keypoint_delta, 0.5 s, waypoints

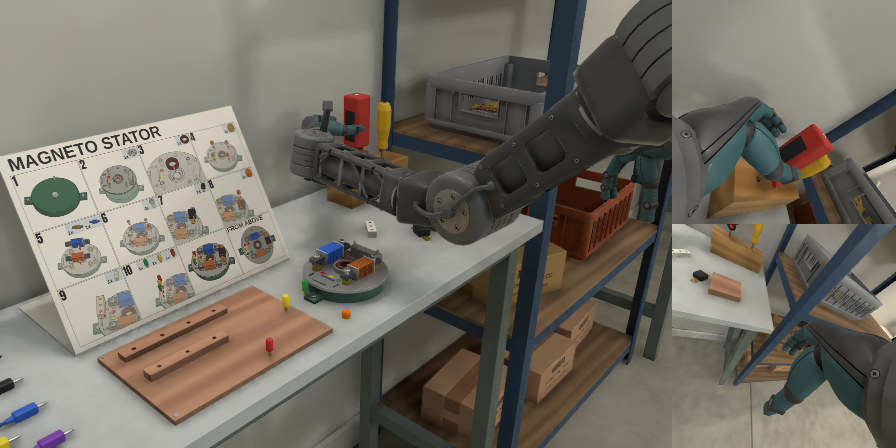R 505 421 1030, 0 100 0, -27 0 96, 86, tips 15 -4 125, 24 97 125, 6 98 125, -10 40 66. L 19 360 1289, 69 11 72, 72 -2 -69, 61, tips 15 -9 125, 21 -85 125, 5 -85 125, -13 -85 122. Base. Camera 529, 0 41 91, 100 -1 0

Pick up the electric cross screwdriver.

R500500500499500505502500496t500500500i501500500m500500500r500500500 L522499524504500496497501502t500500500i500500500m500500500r500500500 B500500500
